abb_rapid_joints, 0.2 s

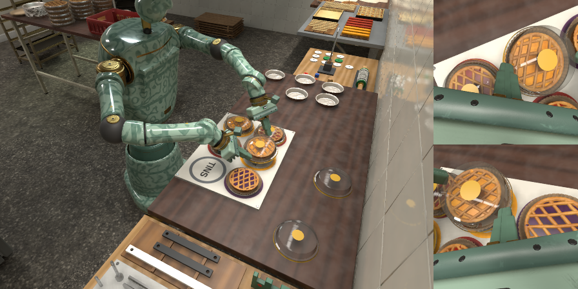R joints 94 52 -90 91 -114 40 6, 681 -227 73, 64 42 -64, 49 -87 -7, 0. L joints 109 -15 -112 30 -95 65 -7, 712 -87 98, 46 -21 -86, -56 -82 -10, 0. Torso joints 245. Base. Camera 904 -953 790, -33 68 -66, 90 44 0
T_ROB_R: MoveAbsJ [93.5,52.4,-89.7,91.1,-113.9,39.6,6.0], vmax, fine, tool0;
T_ROB_R: g_MoveTo 0.0;
T_ROB_L: MoveAbsJ [108.8,-15.3,-112.2,30.4,-95.0,65.1,-6.6], vmax, fine, tool0;
T_ROB_L: g_MoveTo 0.0;
Set_torso [244.5];
Set_base [0.0,0.0,0.0];

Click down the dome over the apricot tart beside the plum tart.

T_ROB_R: MoveAbsJ [93.6,52.3,-89.4,91.2,-113.3,39.6,5.5], vmax, fine, tool0;
T_ROB_L: MoveAbsJ [108.4,-15.4,-112.0,30.2,-94.7,64.7,-7.0], vmax, fine, tool0;
T_ROB_L: g_MoveTo 0.1;
Set_base [0.2,0.2,0.0];
